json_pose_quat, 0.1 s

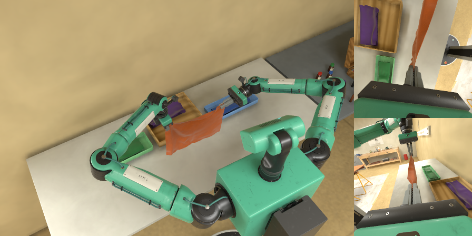R 581 -163 311, -1 97 -25, 100 1 0, 2. L 582 153 320, 0 -17 -98, -100 -5 1, 2. Base. Camera -326 536 1566, 58 -28 -77, -46 -89 -2
{"right": {"position": [0.581, -0.163, 0.311], "rotation": [0.435, -0.559, -0.560, -0.430], "gripper": 0.002}, "left": {"position": [0.582, 0.153, 0.320], "rotation": [0.063, 0.721, -0.687, 0.061], "gripper": 0.002}, "base": [0.000, 0.000, 0.000]}

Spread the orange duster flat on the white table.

{"right": {"position": [0.584, -0.163, 0.310], "gripper": 0.000}, "left": {"position": [0.585, 0.154, 0.318], "rotation": [0.061, 0.720, -0.689, 0.061], "gripper": 0.000}}
